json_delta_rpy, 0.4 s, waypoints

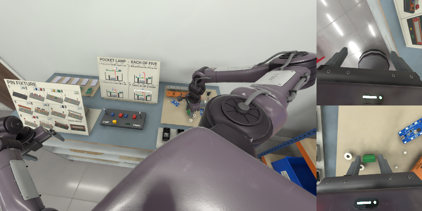R 246 -537 35, 0 0 -100, 81 -58 0, 44. L 621 128 106, 0 0 -100, 0 -100 0, 110. Base. Head -49 52. Camera 104 -61 680, 40 -47 -79, -76 -65 0

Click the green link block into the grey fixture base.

{"right": {"position": {"x": -1.0, "y": 0.2, "z": -5.6}, "rotation": {"roll": 0.0, "pitch": -0.1, "yaw": -0.1}, "grip": 0.03}, "left": {"position": {"x": 0.1, "y": 0.1, "z": 0.3}, "rotation": {"roll": -0.1, "pitch": -0.1, "yaw": 0.0}}, "base": {"forward": -0.1, "left": 0.0, "turn_left": 0.0}}
